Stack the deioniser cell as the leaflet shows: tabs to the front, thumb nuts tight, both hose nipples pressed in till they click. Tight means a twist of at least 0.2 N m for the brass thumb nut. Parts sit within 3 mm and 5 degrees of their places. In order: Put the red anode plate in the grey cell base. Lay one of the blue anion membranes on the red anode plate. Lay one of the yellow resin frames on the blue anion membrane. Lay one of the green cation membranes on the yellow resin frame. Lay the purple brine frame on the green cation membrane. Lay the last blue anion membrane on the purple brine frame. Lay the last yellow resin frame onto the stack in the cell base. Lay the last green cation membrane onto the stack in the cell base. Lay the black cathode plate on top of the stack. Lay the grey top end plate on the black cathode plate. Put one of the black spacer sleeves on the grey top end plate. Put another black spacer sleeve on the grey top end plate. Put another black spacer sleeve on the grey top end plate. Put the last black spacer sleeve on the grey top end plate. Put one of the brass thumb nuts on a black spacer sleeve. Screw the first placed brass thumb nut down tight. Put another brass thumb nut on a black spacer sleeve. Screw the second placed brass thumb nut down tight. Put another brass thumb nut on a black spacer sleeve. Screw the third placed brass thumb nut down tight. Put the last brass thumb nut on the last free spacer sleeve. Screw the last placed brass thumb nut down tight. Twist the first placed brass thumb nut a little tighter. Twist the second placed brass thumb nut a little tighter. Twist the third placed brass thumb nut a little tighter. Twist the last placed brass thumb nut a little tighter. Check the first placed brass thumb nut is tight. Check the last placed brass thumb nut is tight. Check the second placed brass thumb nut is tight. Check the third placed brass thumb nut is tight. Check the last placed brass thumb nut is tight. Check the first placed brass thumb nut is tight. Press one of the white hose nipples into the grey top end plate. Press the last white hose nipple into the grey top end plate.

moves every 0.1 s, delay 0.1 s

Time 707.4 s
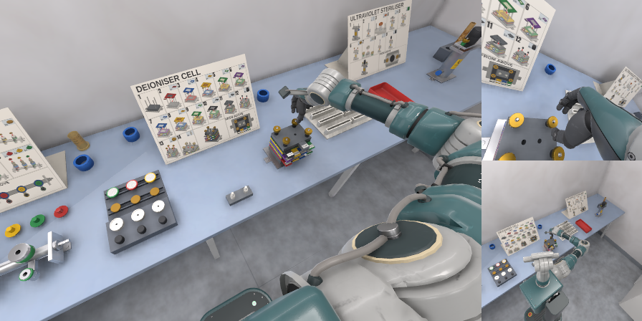C555 R550639396500600500496500600036t515521624i524572626m507572625r490540563l479538557e600574305 E473555

R500499498r500500502
R498498494500498500500r500500502l500501501
R494497487500495500500
R490496480500491500500
R488496475500487500500
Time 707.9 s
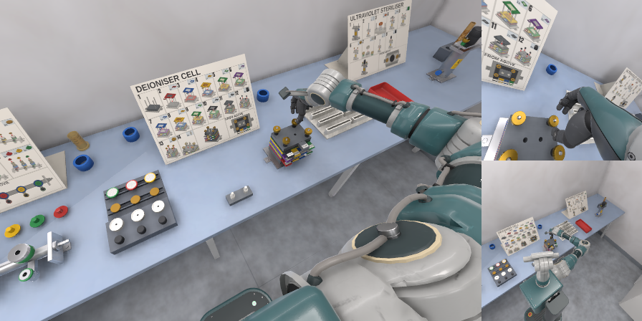C555 R549638393500600500492500600035t515521624i524572626m506572625r490540566l479539559e602571303 E473555

R486497472500485500500
R486499472500486500500
R487501473500487500500
R488503475499487500500
R489504478499488500500
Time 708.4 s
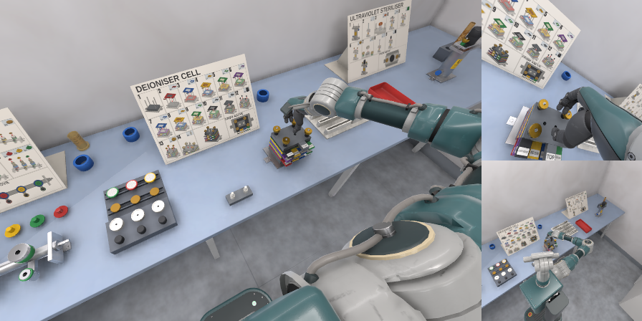C555 R543638380500600501469500595035t515521624i524572626m506572625r490541566l479539559e606564299 E473555

R490504481500490500500
R492503485500493500500
R494502489500495500500
R497500493500497500500
hold
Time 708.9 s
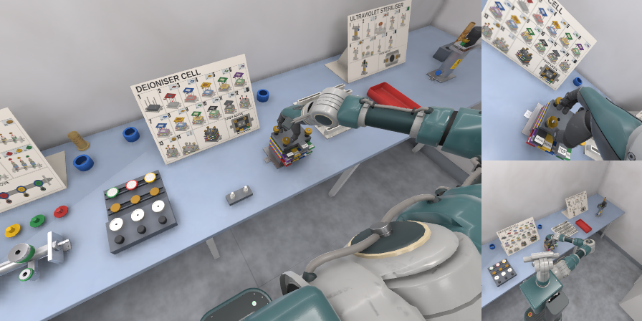C555 R539640373500600500456500590035t515521624i524572626m506572625r490541566l479539559e607562298 E473555

hold
hold
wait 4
R499504499
R499508499
R500511499
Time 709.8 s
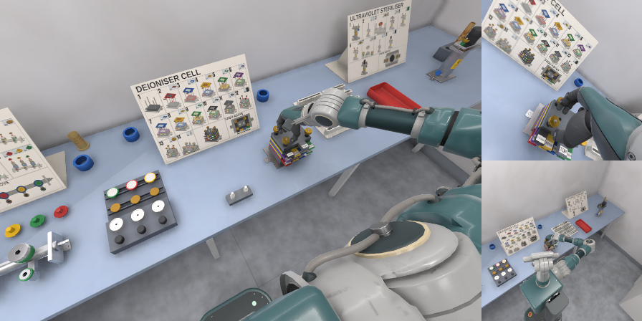C555 R539641373500600500455500589035t515521624i524572626m506572625r490541566l479539559e607563298 E473555

R500510499500499500500
R500510499
R499509498
R499506498
hold
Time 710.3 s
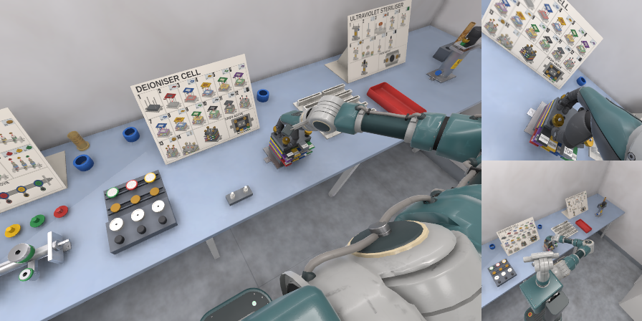C555 R539646373500600500454500589035t515521624i524572626m506572625r490541566l479539559e606566299 E473555

hold
R500499499
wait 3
Rt500504500i500493499m500496500
hold
Rt500504500m500496500
Rt500503500i500496500m500496500
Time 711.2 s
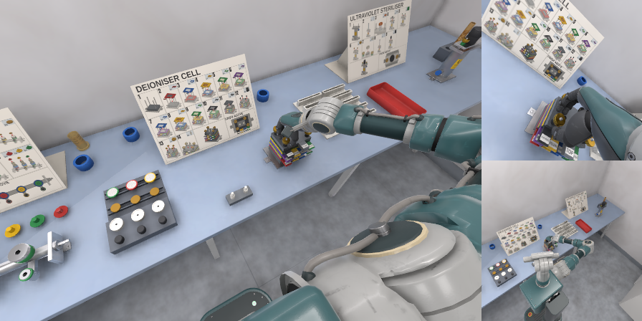C555 R539646373500600500455500589027t515525624i524566625m506568625r490541566l479539559e606566299 E473555

Rt500503500i500496500m500496500
Rt500503500m500496500
Rt500504500i500496500m500496500
Rt500499500i500501500m500496500
Rm500495500
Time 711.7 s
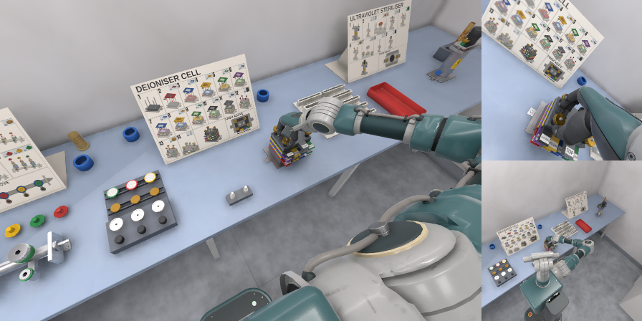C555 R539646373500600500455500589021t515527624i524562625m506563625r490541566l479539559e606566299 E473555

Rt500503500i499498500m500499500
Rt501509498i499495499m500498498r500500499l500500499
Rt501510498m500498498r500500497l500500497
Rt501508498
Rt501508499i499495499m500496499r500500497l501501497
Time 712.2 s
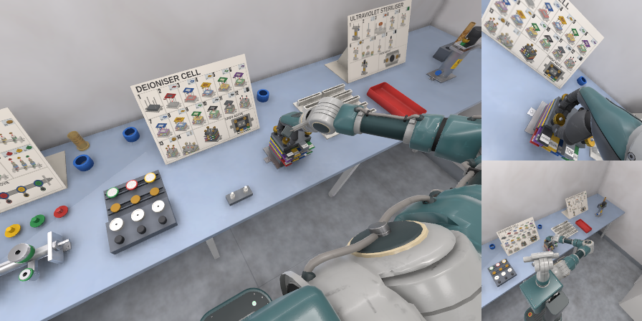C555 R539646373500600500455500589019t515528624i524561625m506562625r490541564l479539557e606566299 E473555

Rt501509498r500500497l501501498
Rt501510498l501501498
Rt501511497i499493498m500495498r500500497l500500498
Rl500500498
Rt501512497r500501497l500500498
Rt501515496i499492497m500493497l500501498
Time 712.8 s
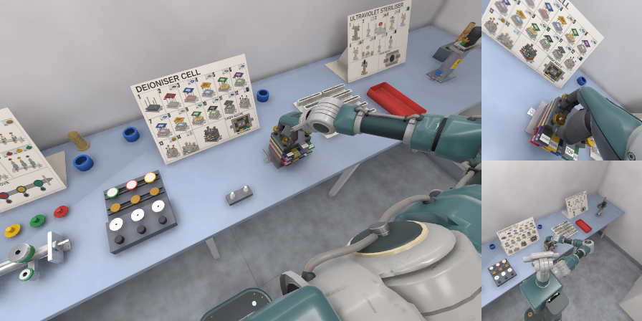C555 R539646373500600500455500589018t515529624i524561626m506561625r490541558l479540553e606566299 E473555

R499499498500501500500t502522493i498488496m499490496
R499499498500502500500t503524492i498487496m499489496r499501499
R499499498500507500500t503525491m499489495r499501499l500501499
R499499499501512500500t504525491i497487495m500488495
R499499499501515500500t504526491r500501499
R500499499500515500500
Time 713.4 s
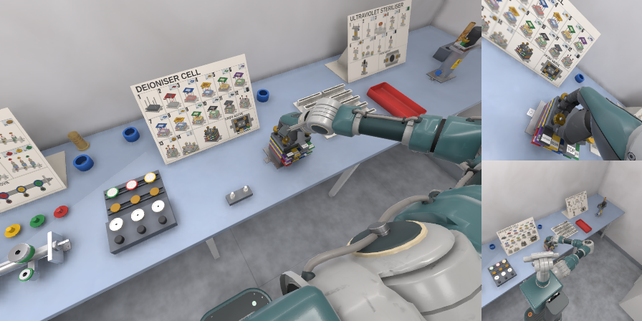C555 R539646373500600500465500594016t513529624i525559625m506561625r490542557l478542551e606567299 E473555

R500499499500515500500t507529489i497487495m499487494
R500499499500515500500
R500499499500515500500t510529489
R500499499500515500500
R500499499500515500500
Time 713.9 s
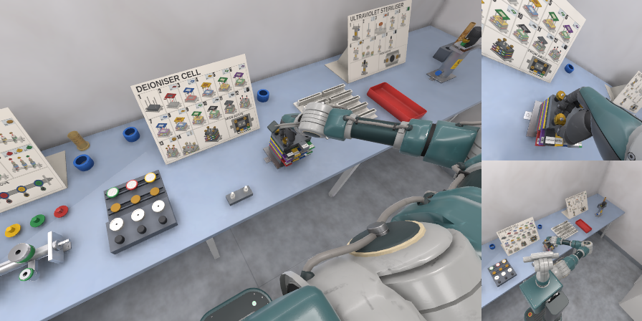C555 R539646373500600500490500599015t509530624i525558625m505561625r490543556l478542551e604571300 E473555

R500499499500515500500t513528489m500486493
R500499499500512500500
R500499499500508499500t516528489i496487495
R500499499500499500500
Rt518528489m500485493
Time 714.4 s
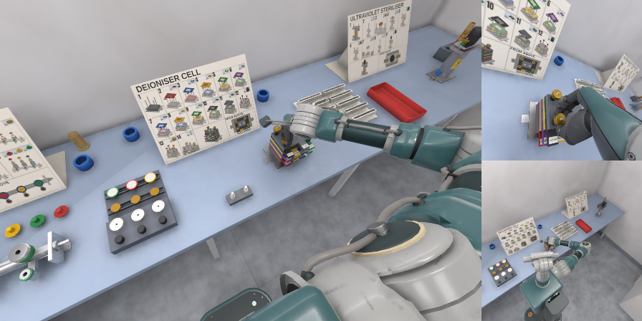C555 R539646373500600500508500600015t507530623i524558625m505562625r490543556l478542551e603574301 E473555

R500499498
hold
Rt518529489i497486494
Rt514524492i497488495m499488495
R499499498500497500500t506509498i499496498m499495498
R499499498500493500500t500499500i500501500m500501500
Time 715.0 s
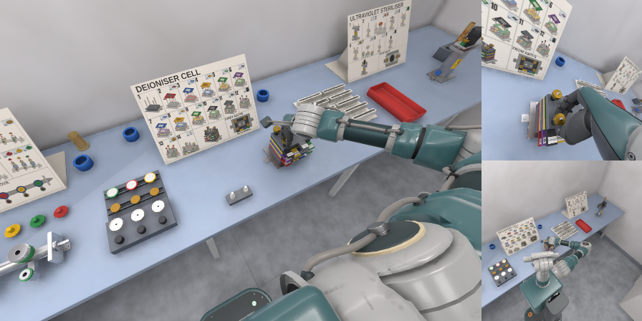C555 R539646373499600500504500600015t508530624i524559625m506561625r490543556l478542551e603574300 E473555

R499499498500491500500t500499500i500501500
R500499499500491500500t500498500i500502500m500502500
R500499499500491500500t501498500i500502500m500502500
R500498499500491500500t501496500i500506500m500505500r500500501l500500501
R499497498500494500500t504493500i500510500m500508500r500499502l501498503
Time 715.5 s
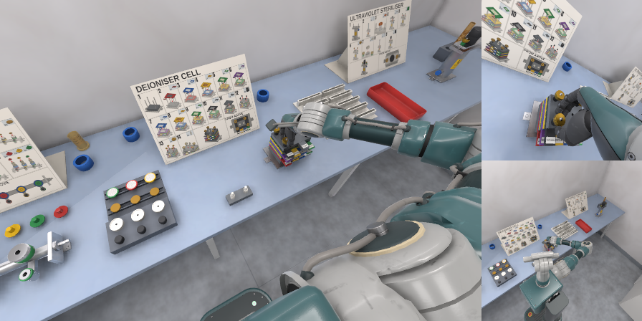C555 R539646373499600500488500599022t508527624i524562625m506564626r490543556l478542551e605571300 E473555

R499494498500497500500t505495501r500498506l501497504
R499486498t505498501r500499504l500499503
R499477499l500499502
R499480499t502501500r500500502l500500502
hold
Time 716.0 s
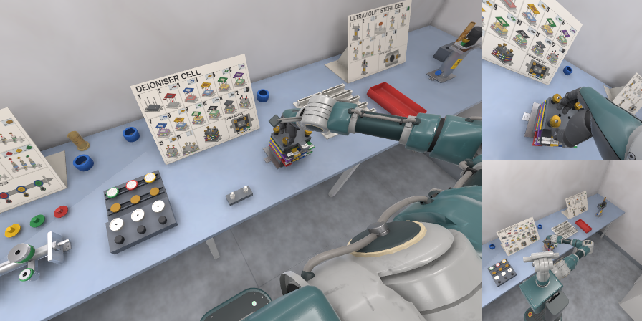C555 R539639373499600500484500599035t514522625i524572625m506572626r490541561l478540556e606566299 E473555

Ri499500500r500500502l500500502
R500499499r500500502
Rr500500502l500500502
R503498500r500500502
R509497503
R516496506501499499500r500499501l501500501
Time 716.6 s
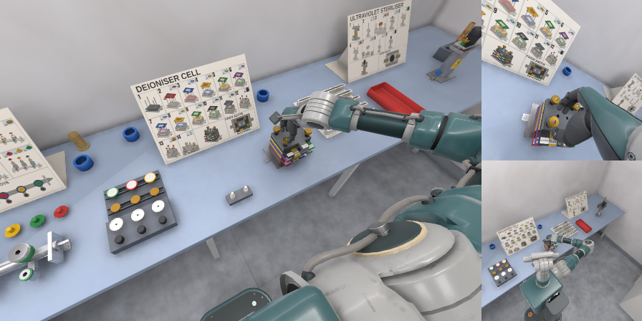C555 R540638374499600500484500599035t515522625i523572625m506572626r490541565l478539559e607565299 E473555

R521496509r500499501
R523497510500498500500
R524499511500498500500
R523501510
R522502509501499499500
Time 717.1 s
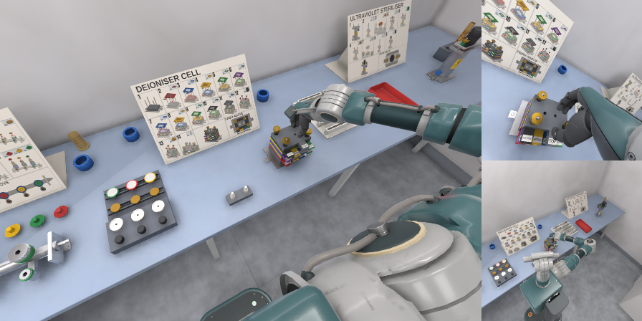C555 R551638379500600500481500598035t515522625i523572625m506572626r490540566l479539559e608559297 E473555

R519503508
R516503506500499500500
R513503504500499500500
R509502503
R504501501
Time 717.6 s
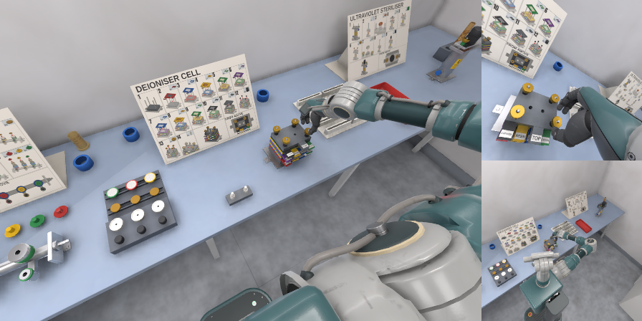C555 R559639383500600500480500598035t515522625i523572625m506572626r490540566l479539559e609558296 E473555

R501500499
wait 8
R499499499
hold
hold
hold
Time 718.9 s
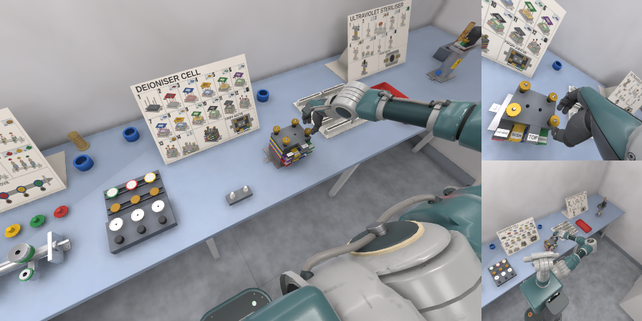C555 R560640383500600500480500598035t515522625i523572625m506572626r490540566l479539559e609558296 E473555

R499503499
R499507499
R499510499500499500500
R500510499
R500510499
R499508499500500500500
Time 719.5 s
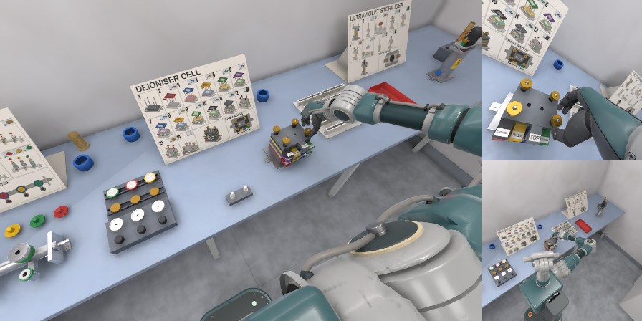C555 R560644384500600500479500598035t515522625i523572625m506572626r490540566l479539559e608561297 E473555

R499505499
hold
hold
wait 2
Rt500505500i500495500m500494500
hold
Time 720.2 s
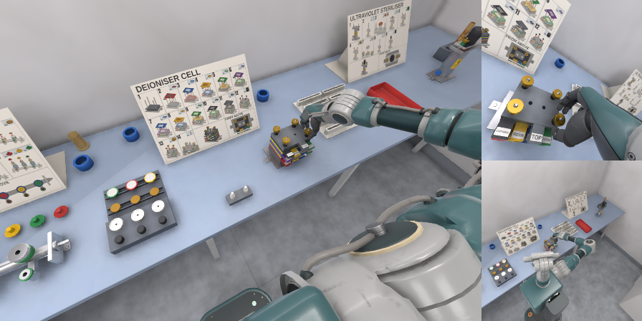C555 R560646384500600500479500598033t515523625i523571625m506571626r490540566l479539559e608562297 E473555

Rt500505500i500495500m500494500
Rt500505500i500495500m500494500
Rt500505500i500495500m500494500
Rt500500499i500495500m500494500
R499499499t500499499i500495500m500499499
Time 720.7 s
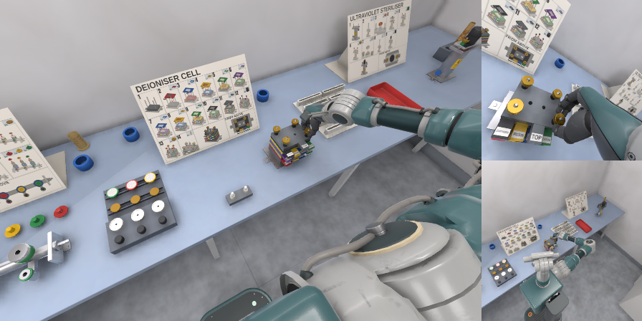C555 R560646384500600500479500598020t515528625i523563625m506563626r490540566l479539559e608562297 E473555

Ri500495500
hold
Rt501506499i500498499m500495499
Rt501511498i499497498m500493498r500500497l500500497
Rt501508499i499498499m500495499
Rt501508499i499497499m500495499r500500497
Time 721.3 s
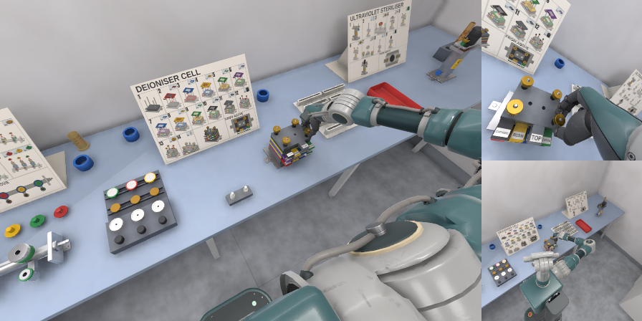C555 R560646384500600500479500598018t515528624i523560625m507562626r490540564l479540557e608562297 E473555

Rt501509498i500496499m499494498r500500497l501501498
Rm499493497r500500497l501501498
Rt501510497i499495498l501501498
Rr500500497l500500498
Rl500500498
Rr500501497l500500498
Rt501508498i500497499m500495498r500501499
R500499498500501500500t500503500i500499500m500498500r500500501l500500501
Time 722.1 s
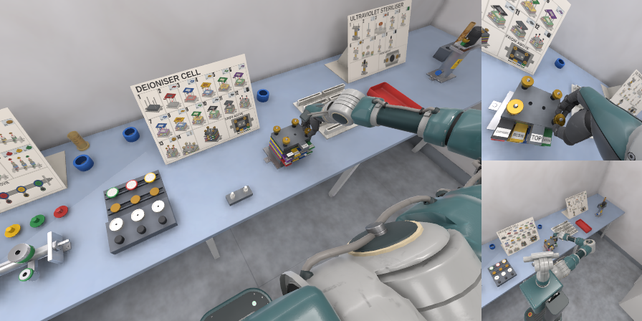C555 R560646384500600500479500598018t515528624i523560625m506561626r490541558l479541552e608562297 E473555

R500499498500502500500t500499500i500501500m500501500
R501499498500501500500t500499500i500501500m500501500
R502499498500499500500t500498500i500502500m500502500
Rt500497500i500502500m500502500
Rt500495500i499506500m500506500r500500501l500500501
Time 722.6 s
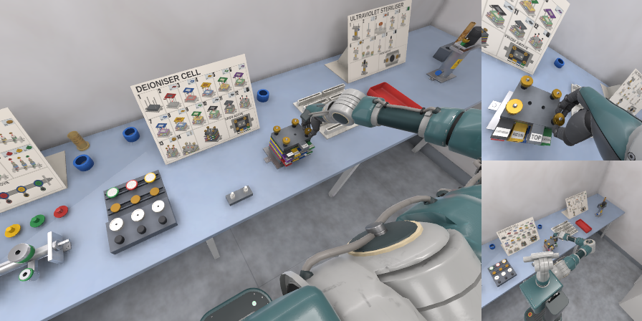C555 R560646384500600500479500598023t515526624i524563626m506564626r491540559l479541554e608562297 E473555

Rt500497500i499507499m500506499r500500502l500500502
Rt500499500i500507499m500504499
Rt500501500i500503500r500500502
Rt500506500i501498501m500495500r499500505l501499504
Ri500497501
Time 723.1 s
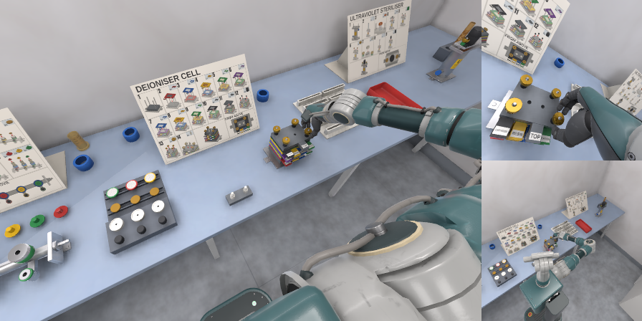C555 R561646384500600500479500598030t515524624i523570625m506569625r490540563l479540556e608562297 E473555

Rt500505500i500496500m500495500
Rt500504500i500494500m500495500
Rt500499500m500495500
Ri500495500m500495500
Rt500503499i500498499m500499499
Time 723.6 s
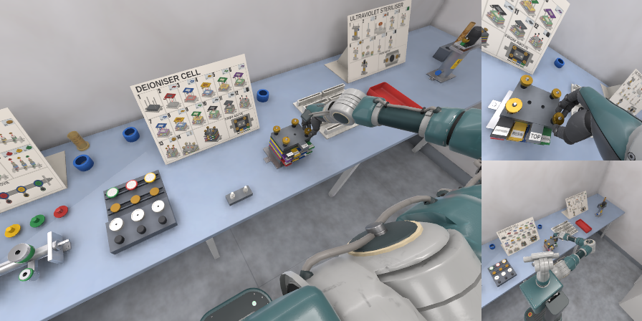C555 R560646384500600500479500598021t515527625i524563626m506562626r490540566l479539559e608562297 E473555

Rt501510498i499497499m500498498r500500499l500500499
Rt501513497i499497499m500497498r500500497l500500497
Ri499496499m500496498
Ri499495498m500495498r500500497
Rr500500497l501501498
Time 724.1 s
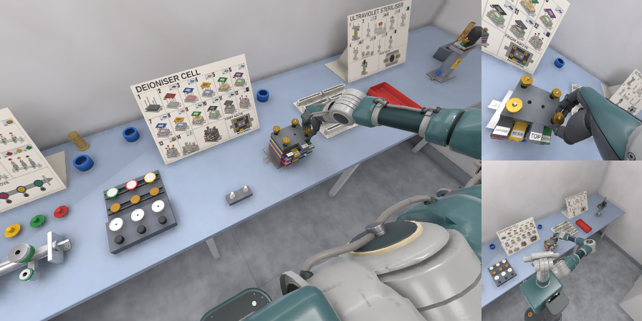C555 R560646384500600500479500598018t515529624i523563625m506562625r490540562l479540556e608562297 E473555

Rl501501498
Rt501511497r500500497l501501498
Rr500501497l500500498
Rt501512497i499494499m500495498l500500498
Rm500494498r500501497l500500498
Rt501515496i499493498m499493497r500501498l500501498
Rt502523492i499489496m499489495
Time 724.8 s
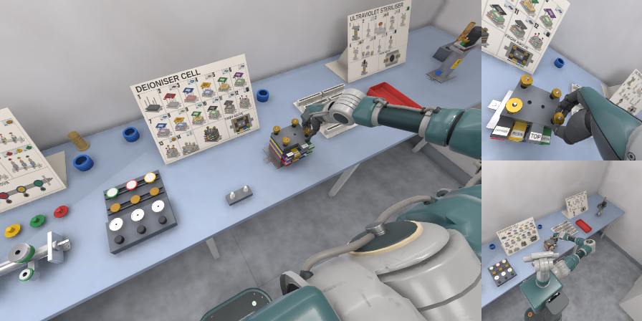C555 R560646384500600500479500598018t515529624i523563625m506562625r490541557l478541552e608562297 E473555

R499499499500502500500t502525491i498488496m499489495r500502499
R499499499500507500500t502526490i498488496m500489495
R499499499501512500500
R500499499501514500500t503528489i498487495m500489495
R500499499501515500500
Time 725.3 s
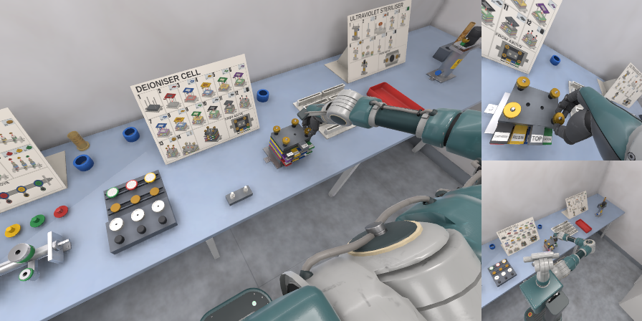C555 R560646384500600500493500600016t513530624i524562625m506561624r490543556l478542551e607563298 E473555

R500499499500515500500m499488495
R500499499500515499500
R500499499500515499500t508527490i497488496
R501499499500516500500
R501499499500516500500t511527490
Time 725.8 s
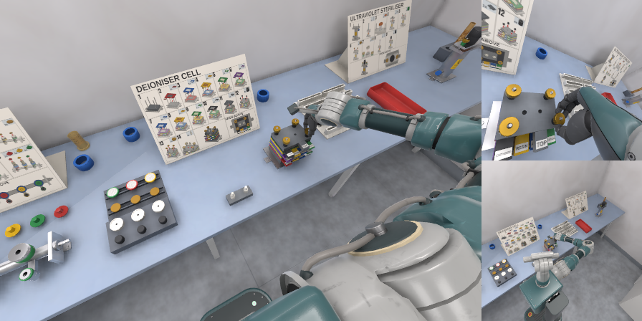C555 R560646384500600500518500598015t510531624i524561625m505560625r490543556l478542551e606568299 E473555

R500499499500515500500
R499499499500511500500
R499499499500508500500
R499499499500506500500t512527489
R499499499500506500500
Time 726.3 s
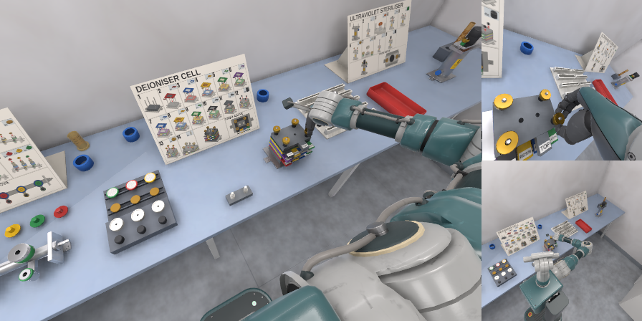C555 R561646384500600500534500594014t509531623i524561625m505560624r490543556l478542551e604571300 E473555

R499499499500505500500t514527489i498487495
R499499499500505500500
R499499499500505500500
R499499499500506500500
R499499499501506500500
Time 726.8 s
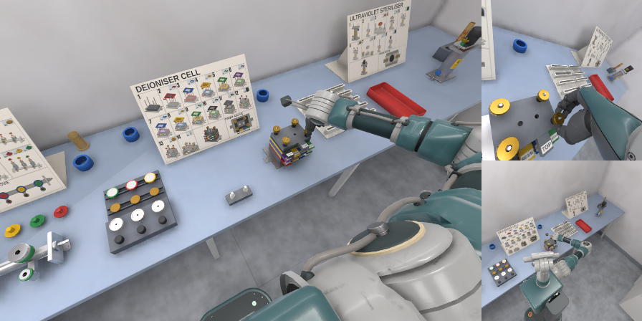C555 R561646384500600500542500591014t510532623i525561625m505560624r490543556l478542551e603573301 E473555

R499499499501506500500t515527489
R498499500500505500500
R498499500500505500500
R498498500500505500500t516527489i496485495m500492496
R498499500500505500500
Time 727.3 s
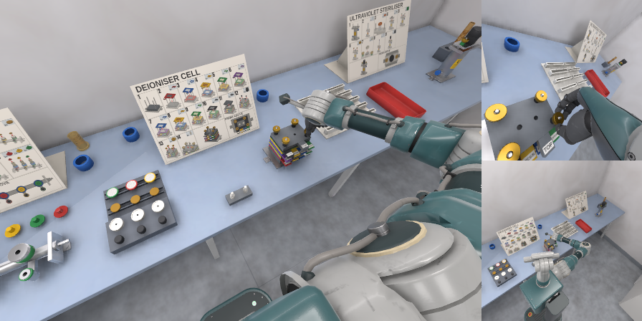C555 R561646384500600500551500586012t510532623i525561625m505557624r490543556l478542551e602575302 E473555

R498499500500505500500
R498499500500505500500
R498499500500506500500t517527489i497484494
R498499500500506500500
R498499501500506500500
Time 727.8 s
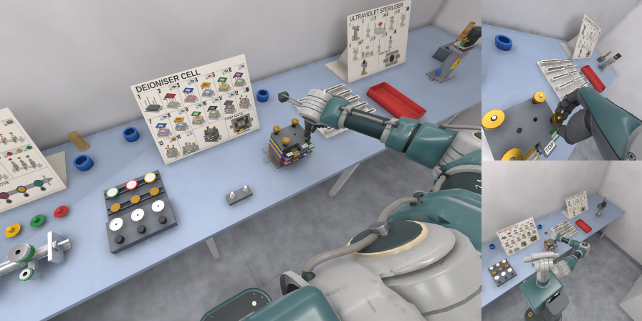C555 R561646384501600500557500582013t511532623i524562625m505557624r490543556l478542551e601577302 E473555

R498499501500505501500t517527488i496484493m500494497
R497499501501505501500
R497499501501505500500e496502504
R497499501500506500500
R498499501500506500500
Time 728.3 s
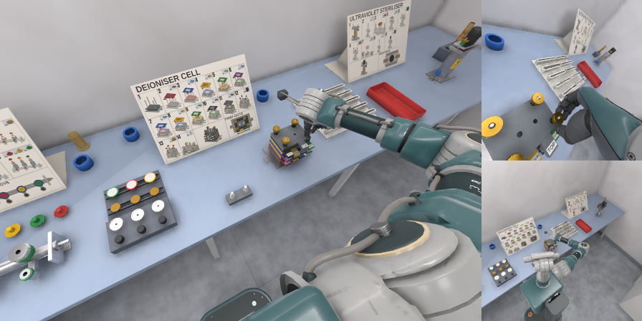C555 R561646384501600500564499577013t511532623i523562625m505557623r490543556l478542551e599579303 E473555

R499499499500499500500
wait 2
Ri497482493m501495498
hold
R499499499500500500500
hold
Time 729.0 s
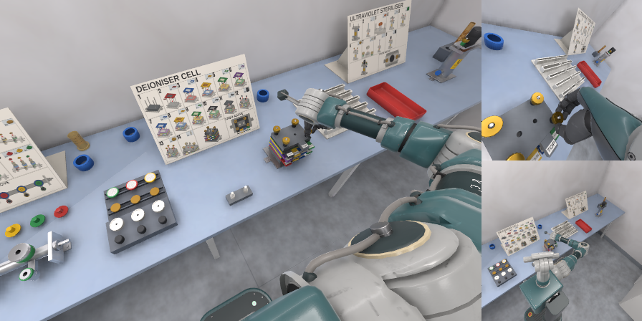C555 R561646383501600500563500577012t512532623i524563625m506556623r490543556l478542551e600578303 E473555

hold
hold
R498499500500497500500t513521492i497486495m500496498
R498499500500493500500t505507499i499495499m500499500
R498499500501491500500t500499500i500501500m500501500
R498499500501491500500t500499500i500501500m500502500
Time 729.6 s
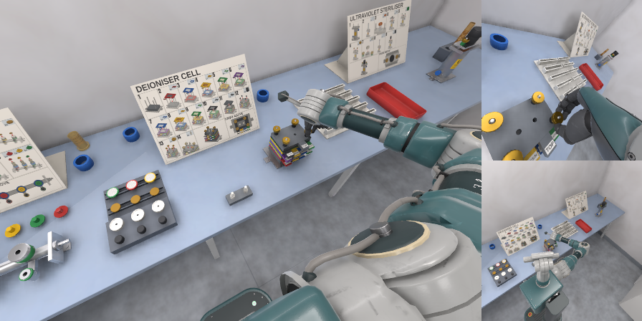C555 R561646383501600500557499582015t512531624i524564625m506557624r490543556l478542551e601576302 E473555

R498499499500490500500t500499500i500502500m500503500
R498499499500490500500t501499500i500502500m500503500
R498497499500493500500t501495500i500506500m500509501r500499501l500499501
R498495499t503491500i500508500m501514501r500499504l500499504
R499488499i500505500m501513501l500499503
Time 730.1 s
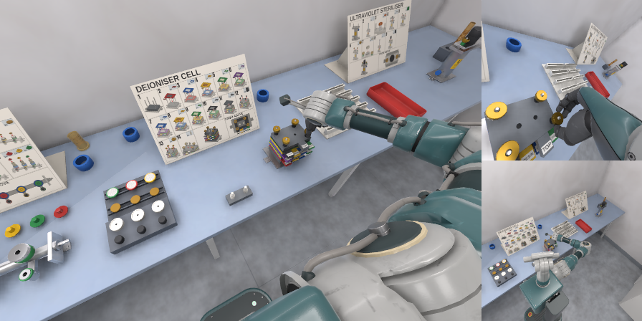C555 R561645384501600500547499588028t513525624i524570625m506566624r490542558l478541553e603573301 E473555

R500482498t502496500m500506501r500499507l501498503
R500475498l501498503
R500473498t500501501r500499505l501499503
R499481498
Rl500500502
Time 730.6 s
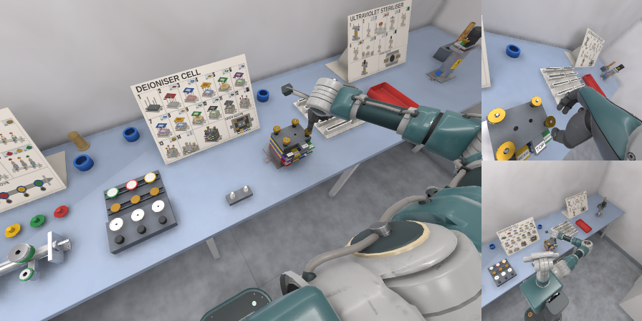C555 R561635384501600501547499588035t515522625i524572625m506572625r490540565l479539558e605568301 E473555

hold
R500499499
Rl500500501
hold
hold
R495501503500490500500
